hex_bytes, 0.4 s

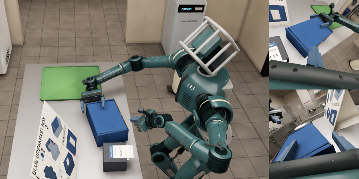R -133 1238 1353, 15 5 -99, -97 21 -13, 99. L 74 1147 1188, -61 56 56, 56 -19 80, 0. Base. Camera 2171, 5 63 78, 100 -7 0

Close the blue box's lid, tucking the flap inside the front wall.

80080080080080080018B5A64DB57A6F789F78AFFF800800800
